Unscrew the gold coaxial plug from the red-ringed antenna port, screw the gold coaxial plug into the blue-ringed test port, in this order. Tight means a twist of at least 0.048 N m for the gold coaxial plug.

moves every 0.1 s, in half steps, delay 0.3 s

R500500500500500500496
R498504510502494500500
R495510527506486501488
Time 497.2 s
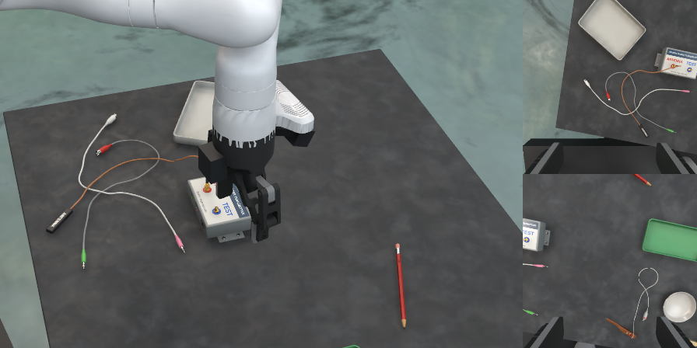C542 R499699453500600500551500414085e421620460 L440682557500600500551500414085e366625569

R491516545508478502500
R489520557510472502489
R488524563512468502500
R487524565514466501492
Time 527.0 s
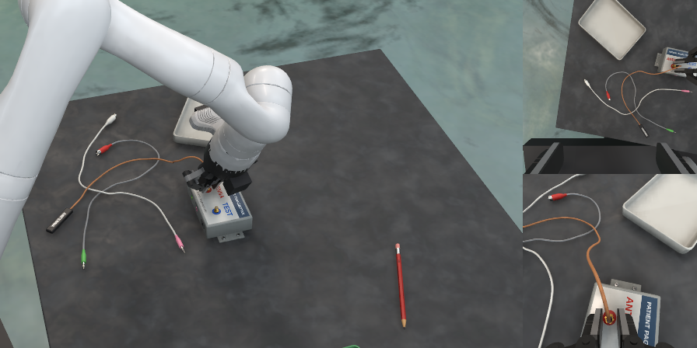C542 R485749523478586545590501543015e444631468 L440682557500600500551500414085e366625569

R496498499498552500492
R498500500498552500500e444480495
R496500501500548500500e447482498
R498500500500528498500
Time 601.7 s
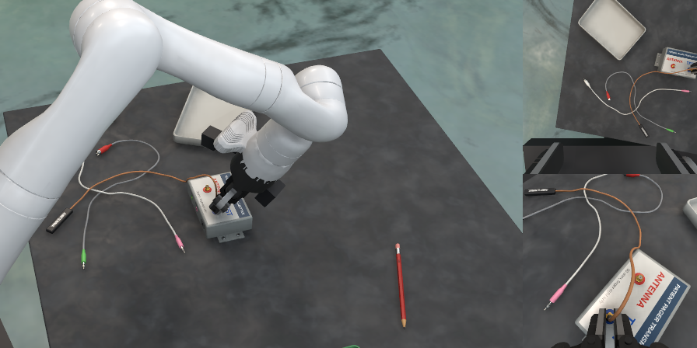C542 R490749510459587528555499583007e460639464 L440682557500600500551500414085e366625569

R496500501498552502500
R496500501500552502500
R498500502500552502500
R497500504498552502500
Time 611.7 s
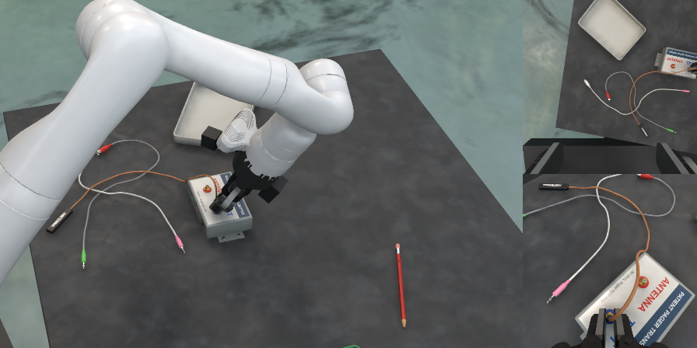C542 R490749510456587524546500589007e462641466 L440682557500600500551500414085e366625569

R498502502498554502500
R496502501498552502500
R496502501498552502500
R498502502500552502500
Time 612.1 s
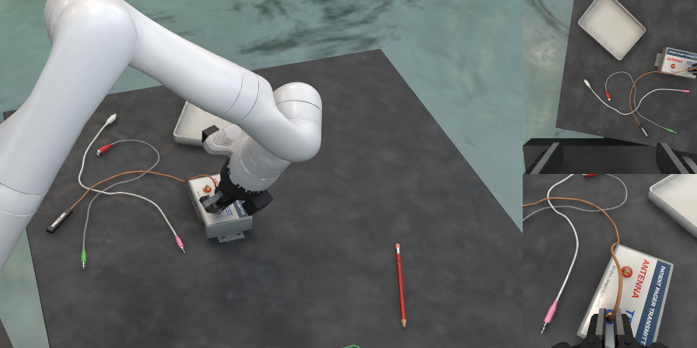C542 R490749510471586542582499558007e452631459 L440682557500600500551500414085e366625569

R498502502500552502500
R497502504498554502500
R497502504498554502500
R497502504500548502500
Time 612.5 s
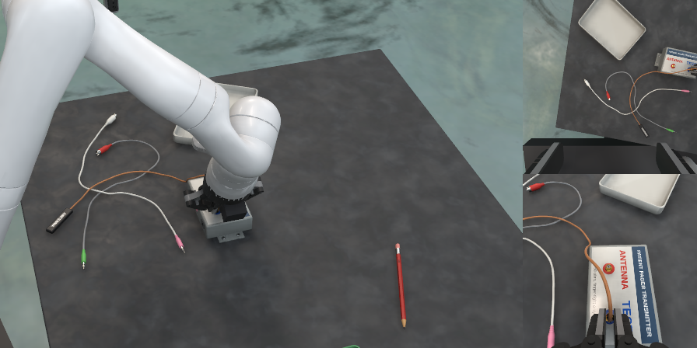C542 R489749509490586550598499520007e441625455 L440682557500600500551500414085e366625569

R498502502500528502500
R500502502500508502500
R500502502
hold
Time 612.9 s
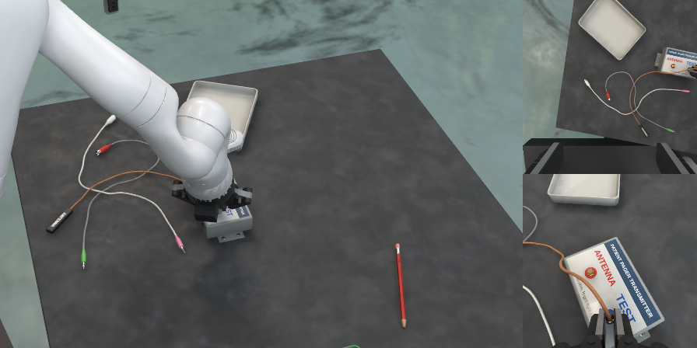C542 R489749509509586550599499484007e432621454 L440682557500600500551500414085e366625569

R500502502500498502507
R500502502500496500500
R500502502500494500500
R500502502500490500500
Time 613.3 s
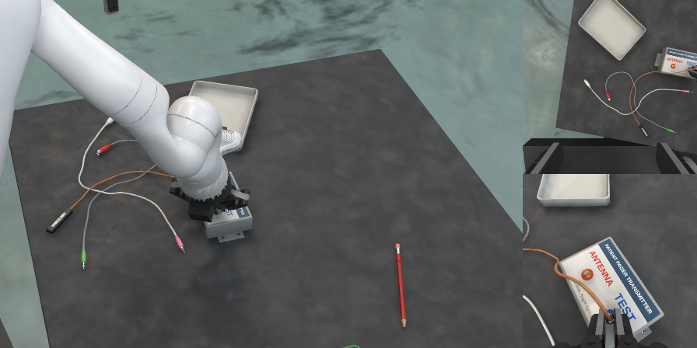C542 R489749509510586549598500480007e431621454 L440682557500600500551500414085e366625569

R500502502500484500500
R502500502500468500500
R504498501500454500500
R504500499500448500500
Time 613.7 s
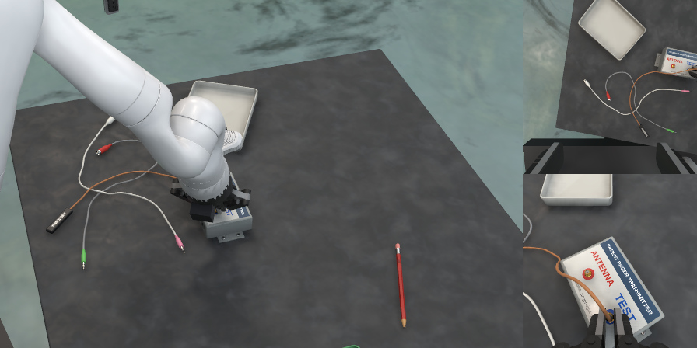C542 R489750509508587549599500484011e432621454 L440682557500600500551500414085e366625569

R504500499500446502500
R504500501500446502500
R502500500500446500500
R502502500502448500500
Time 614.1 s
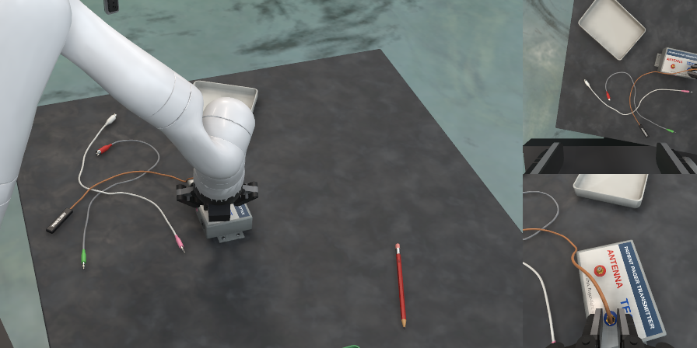C542 R489750510491587549598499519015e443626456 L440682557500600500551500414085e366625569

R504500501500448502500
R504502503500446502500
R501500504500446500500
R502502502500448500500
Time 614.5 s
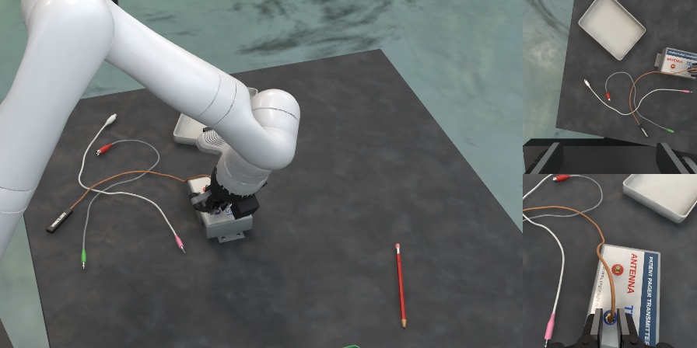C542 R490750510472587542583500556015e454633460 L440682557500600500551500414085e366625569

R501500504500448502500e533540531
R502502502500448502500e532542535
R499502504500446500500
R499500504500446500500
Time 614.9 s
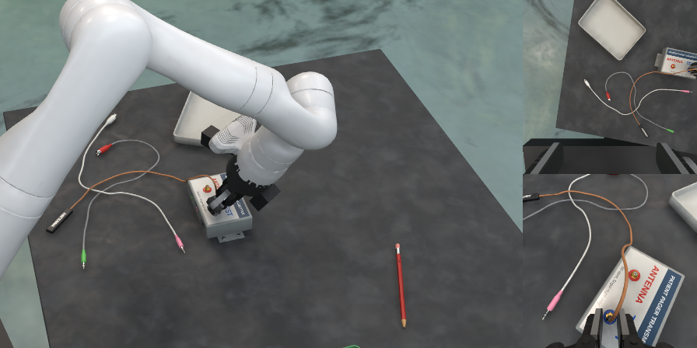C542 R490749510458587527554500584015e462640465 L440682557500600500551500414085e366625569

R499500506500448502500
R502502502500448500500
R499502504500446500492
R497502504498446500500
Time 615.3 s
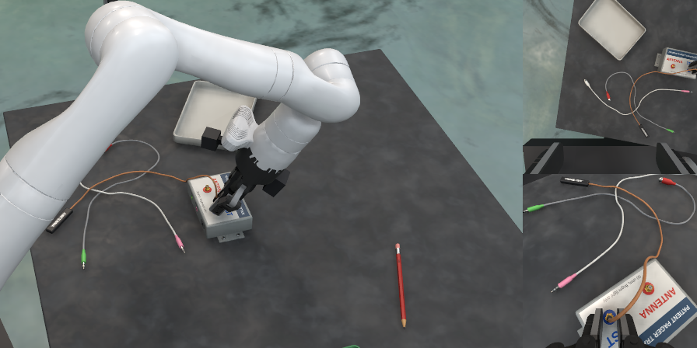C542 R490749511451587511521500598015e466647470 L440682557500600500551500414085e366625569

R499502504498452500500
R497500504500472500500
R500500500500498500500
R500502498500524500500
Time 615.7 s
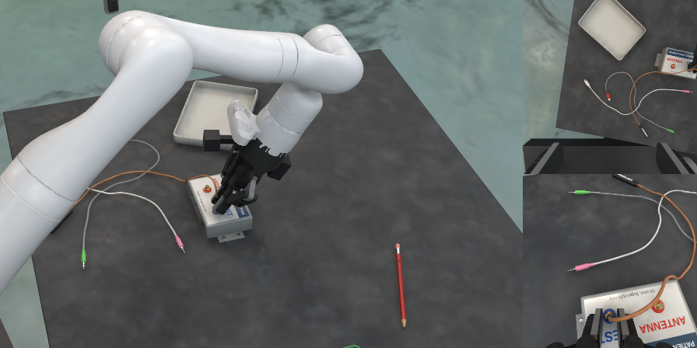C542 R490750511451587488476500597015e468655479 L440682557500600500551500414085e366625569

R500500500500542500500
R500500498500550500500
R500500498500554500497
R498502500500554500500
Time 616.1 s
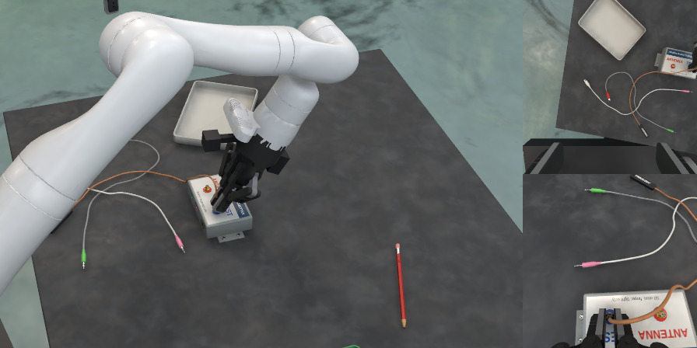C542 R490749511452587488476500597008e468655478 L440682557500600500551500414085e366625569

R498502500500554500500
R498502500500554502500
R498502500500554502500
R498500500498554502500
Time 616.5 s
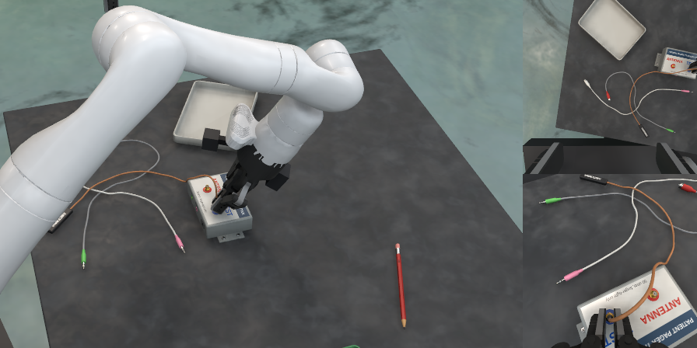C542 R490749510452587511522499598007e465645469 L440682557500600500551500414085e366625569

R498500500498552500500
R498500500498552500500
R498500500500552502500
R498502500500552502500
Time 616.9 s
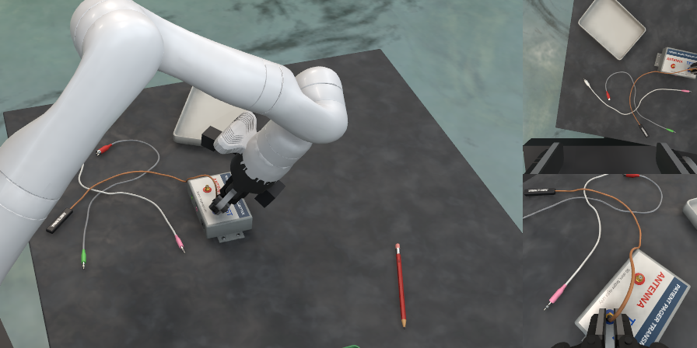C542 R490749510458586528556500583007e461639464 L440682557500600500551500414085e366625569

R498502502498554502500
R498502502498554502500
R498502502498552502500
R498502502498552502500
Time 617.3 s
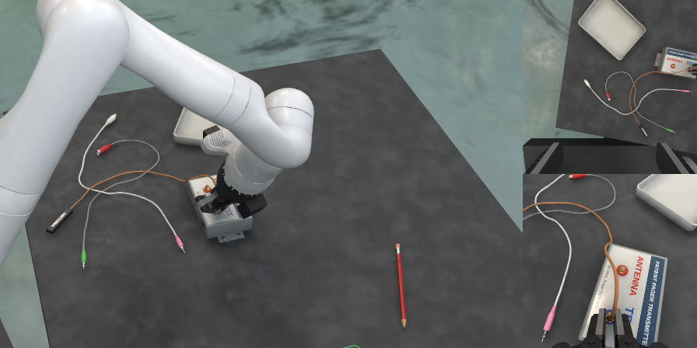C542 R490750510473586543584499554007e452631458 L440682557500600500551500414085e366625569

R497502504500552502500
R497502504500552502500
R497502504500548502500
R498502502500530502500
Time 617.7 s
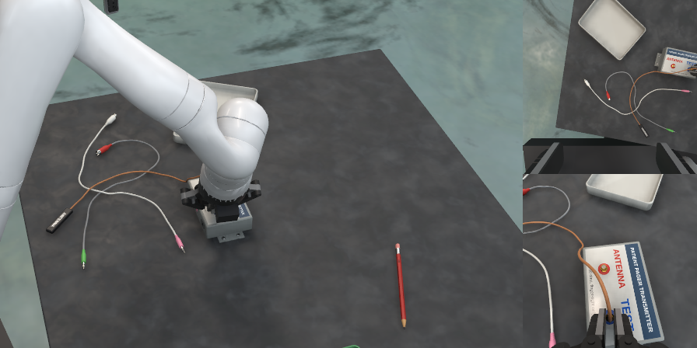C542 R489749509493587550599500514007e441625455 L440682557500600500551500414085e366625569

hold
hold
hold
R500502502500496500507
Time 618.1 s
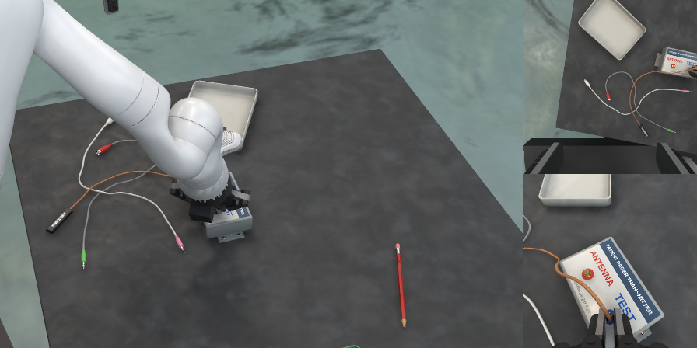C542 R489749509511586549598499480007e432621453 L440682557500600500551500414085e366625569

R500502502500494500500
R500502502500490500500
R500500502500484500500
R504498501500470500500
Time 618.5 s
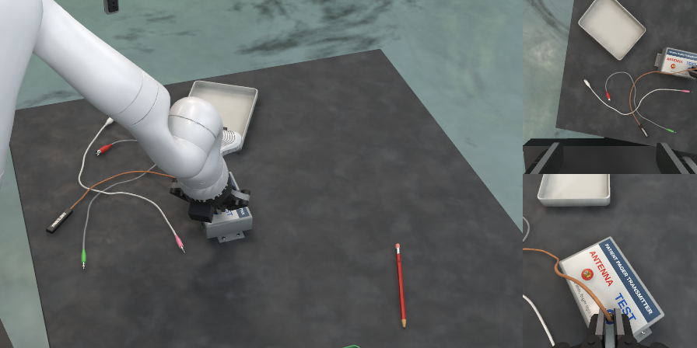C542 R489749509510586549598500481007e432621453 L440682557500600500551500414085e366625569

R504500501500454500500
R504500499500448500500
R502500498500448502500
R504500501500446502500
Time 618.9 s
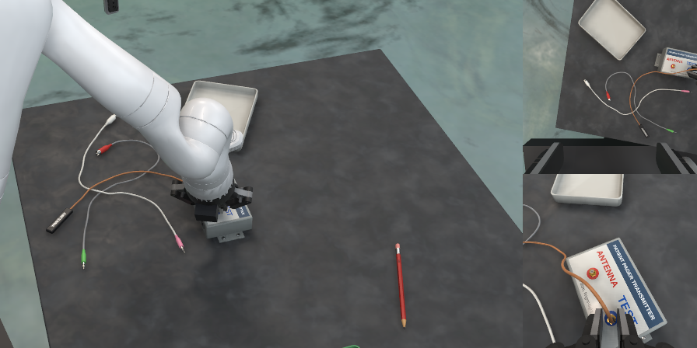C542 R489750510501586550600500499015e438623454 L440682557500600500551500414085e366625569

R504502501500446500500e551532522
R502502500500448500500
R502502502500448502500
R504500503500446502500
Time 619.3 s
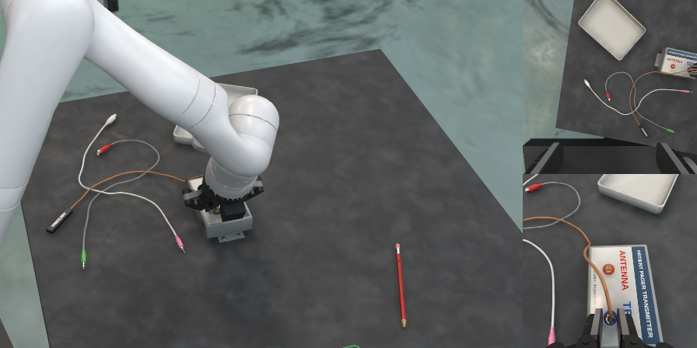C542 R490749510481587546592500539015e449629458 L440682557500600500551500414085e366625569

R504500503500446500500
R501500504500448500500
R501502504500448502500
R499502504500446502500
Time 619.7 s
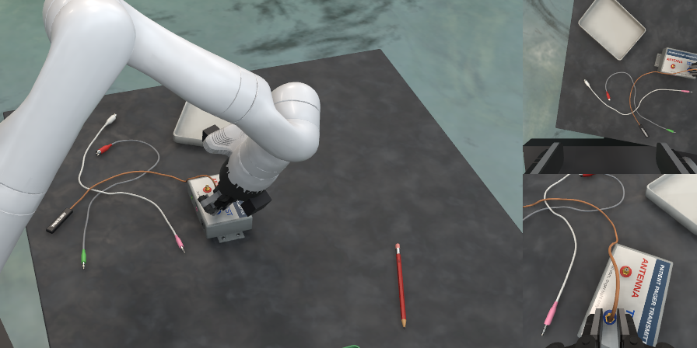C542 R490750510466587536573500568015e456635461 L441682557500600500551500414085e366625569

R499502504500448500500
R499500504500448500500
R501500504500448500500
R501502504500446500500
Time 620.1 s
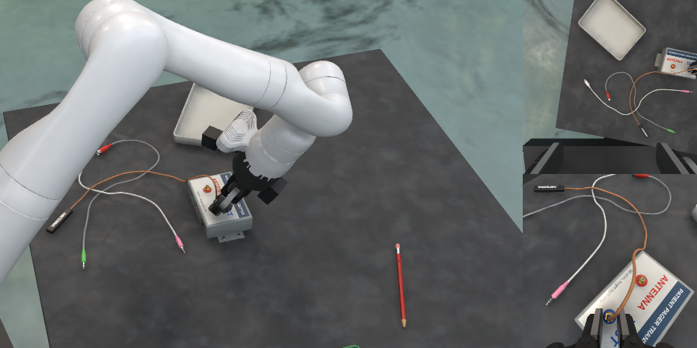C542 R490750510454587520540500591015e464643466 L441682557500600500551500414085e366625569

R499502504500446502492
R497502504500448502500
R500502502498452500500
R498500502498470500500
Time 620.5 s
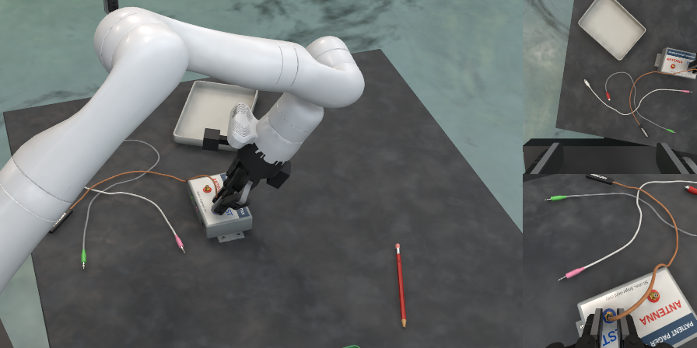C542 R491749511450587498496500600015e468652475 L440682557500600500551500414085e366625569

hold
hold
R500502502500500500500
R500502502500500500497
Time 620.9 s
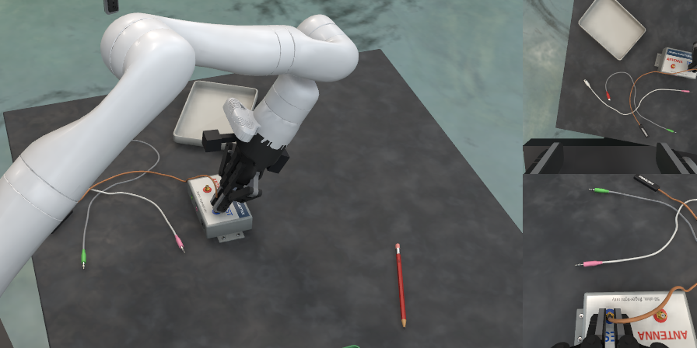C542 R491749511452586484468500595008e468656480 L440682557500600500551500414085e366625569

hold
hold
R498502500502522500500
R498502500502544500500
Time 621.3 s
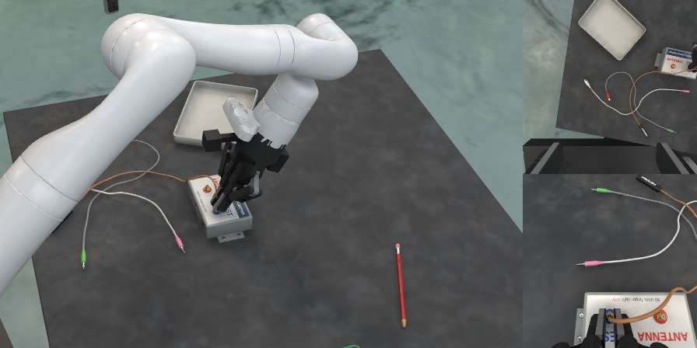C542 R491749511453586483468501595007e468656480 L440682557500600500551500414085e366625569

R498502498500552500500
R498502500500552500500
R498502500500552500500
R498502500498550502500
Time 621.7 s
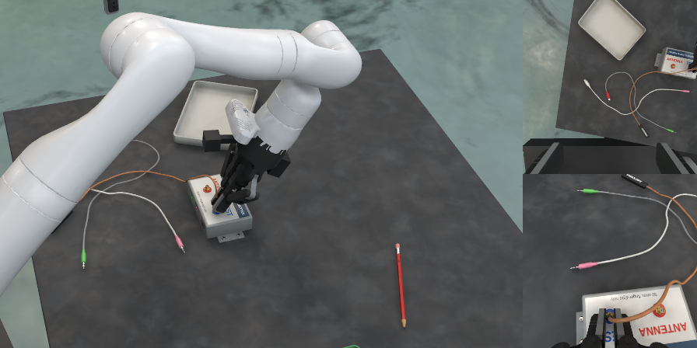C542 R491749511451587492484500599007e469654476 L440682557500600500551500414085e366625569

R498502500498550502500
R498502500500550500500
R498502500500550500500
R498502500498550502500
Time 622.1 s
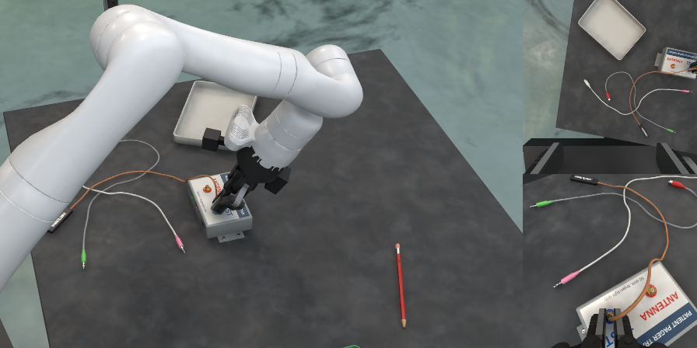C542 R491749510451587512523500597007e466646469 L440682557500600500551500414085e366625569

R498502500498550502500
R498502502498550500500
R496502501500550500500
R498502502500550502500e459472492
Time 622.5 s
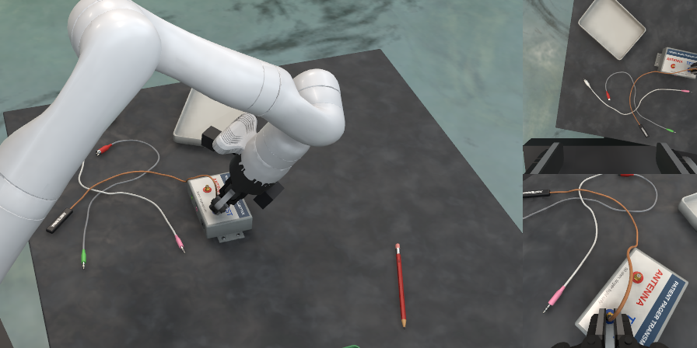C542 R490750510460586530559500581007e460638462 L440682557500600500551500414085e366625569

R498502502498550502500
R498502502498548502500
R498502502500544502500
R498502502500540502500
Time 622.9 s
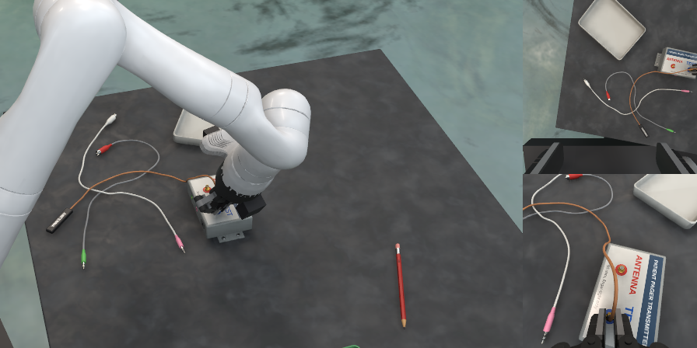C542 R490750509477586545588499547007e449629458 L440682557500600500551500414085e366625569

R498502502498538502500
R500500500500496500500
hold
hold
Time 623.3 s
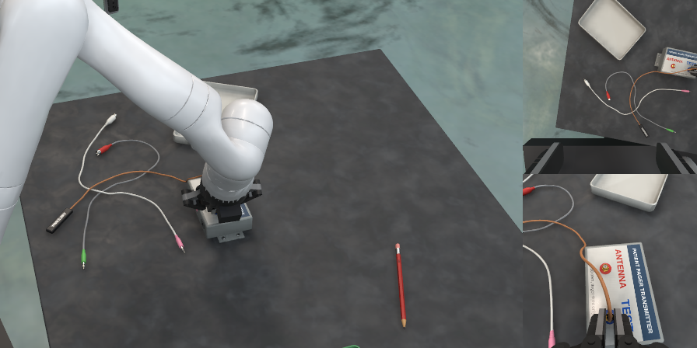C542 R489750509491586550598499519007e442625456 L440682557500600500551500414085e366625569

hold
hold
R500500500500512500500
R500502502498526502500
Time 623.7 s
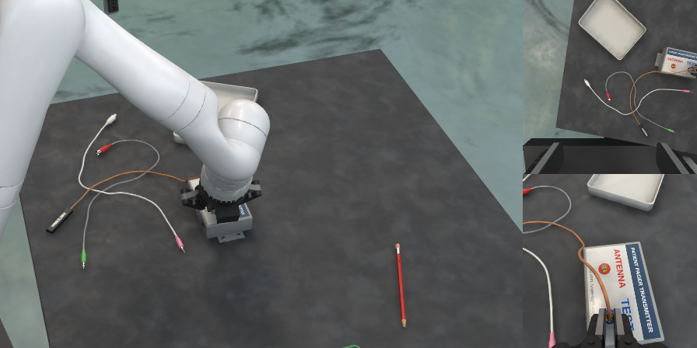C542 R489750509490586550598499520007e443626456 L440682557500600500551500414085e366625569

R498502502498530502500
R498502502500530500500
R498502502500530500504
R498502502500528502500
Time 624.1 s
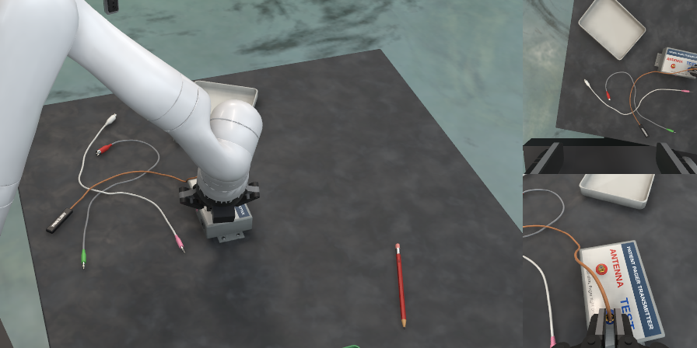C542 R489750509495586550599500511008e440624455 L440682557500600500551500414085e366625569

R500502500500518502500
R500502500
hold
hold
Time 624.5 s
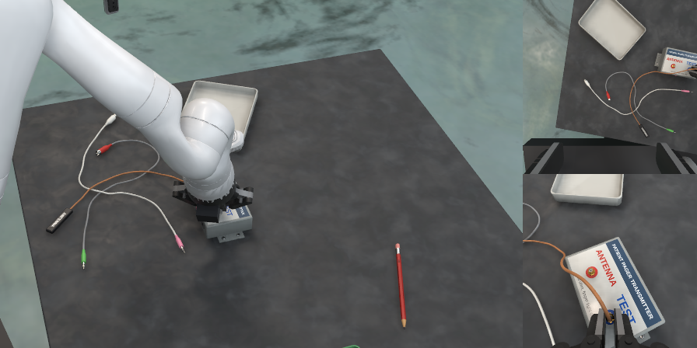C542 R489750509506586550599500489008e434622454 L440682557500600500551500414085e366625569

hold
hold
R500502500500500500514
hold
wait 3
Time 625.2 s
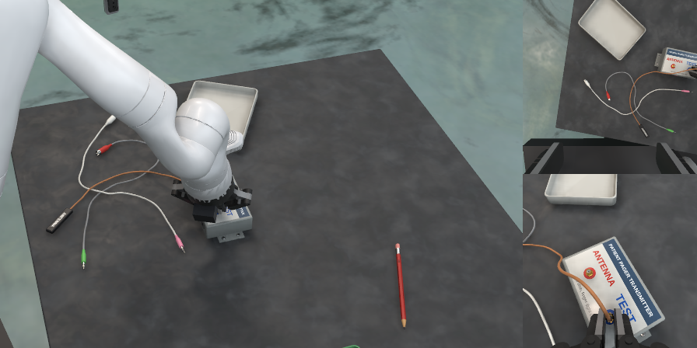C542 R489750509507586550599500486008e433621454 L440682557500600500551500414085e366625569

hold
R500494502500492500500
R500486502500478500500
R500478500500468500500
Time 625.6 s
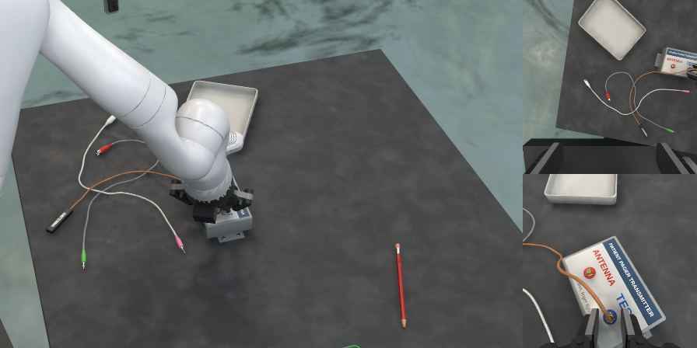C542 R489750509507586550599500486022e434622454 L440682557500600500551500414085e366625569

R500468500500466500500
R498456502500464500500
R498444500500464500500
R501434494500464502540
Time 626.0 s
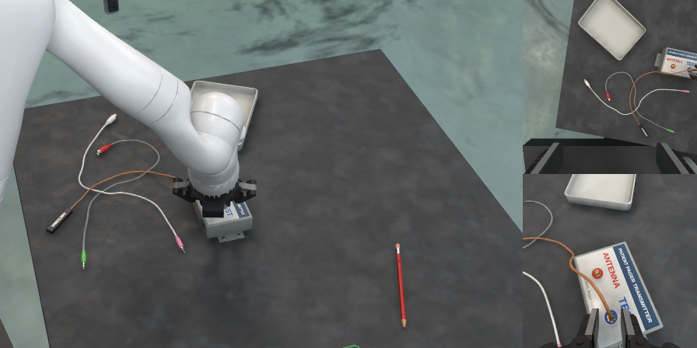C542 R489746509499586550600500503022e435622454 L440682557500600500551500414085e366625569

R502424488500464502540
R502424478500466500540
R504428470500466500540
R505438464500464502540
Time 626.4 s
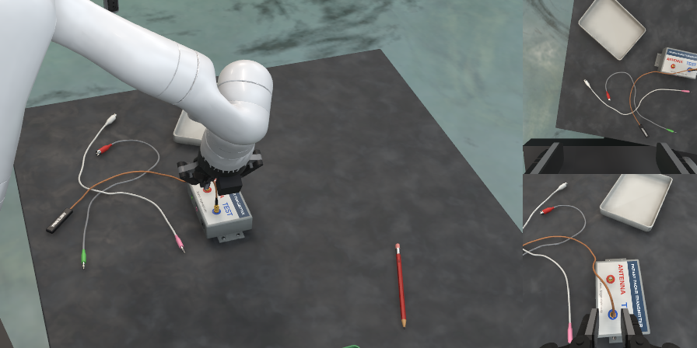C542 R489731508484587547594500533022e436622451 L441682557500600500551500414085e366625569

R507450465500464502540
R503468474500472502540
R500486488500486502533
R500498498
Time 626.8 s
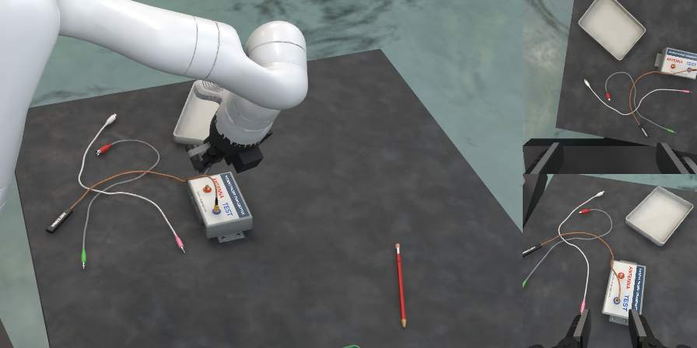C542 R489718502474587542584499553045e438622449 L440682557500600500551500414085e366625569

hold
hold
hold
hold
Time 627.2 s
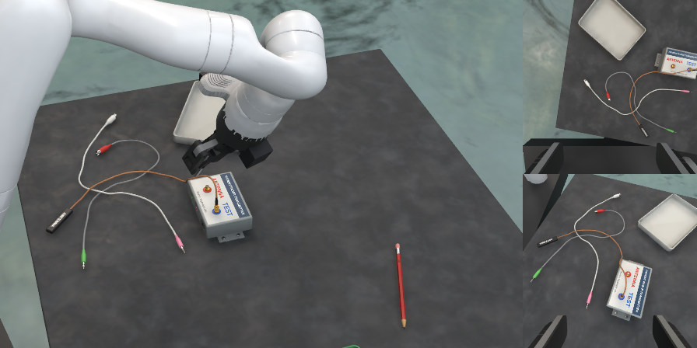C542 R490715499470587539579500561085e441623449 L440682557500600500551500414085e366625569

hold
hold
hold
hold
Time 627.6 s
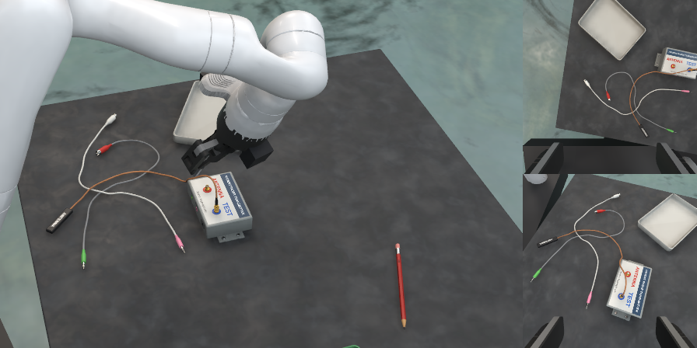C542 R490715499470587539579500561085e441623449 L440682557500600500551500414085e366625569

hold
hold
hold
hold
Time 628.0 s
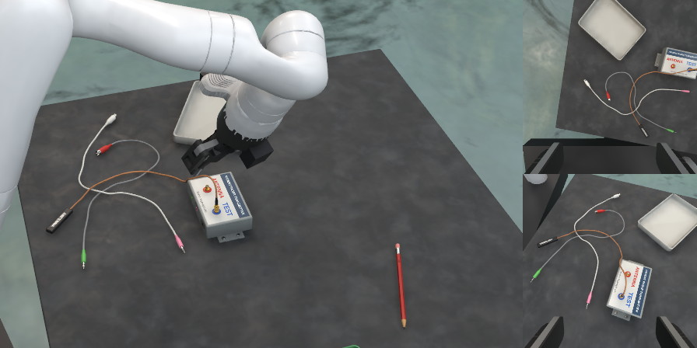C542 R490715499470587539579500561085e441623449 L440682557500600500551500414085e366625569

done
